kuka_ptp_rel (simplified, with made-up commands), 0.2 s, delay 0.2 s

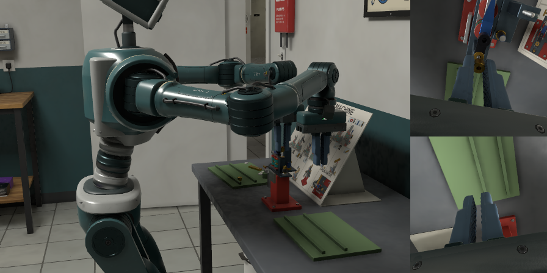R joints 85 55 -78 100 -92 99 -47, 469 -285 1040, 0 -2 -100, -100 -2 1, 8. L joints 88 -4 -83 76 -94 97 -10, 435 -96 1032, 1 2 -100, 100 1 1, 12. Torso joints 442. Base. Camera -25 -1442 1379, 17 96 -22, 98 -18 -3

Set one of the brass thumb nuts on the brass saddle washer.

R: GRIP(9.0)
L: PTP_REL {A1 -0.33, A2 0.05, A3 -0.26, A4 0.11, A5 -0.25, A6 -0.31, A7 0.05}
L: GRIP(9.6)
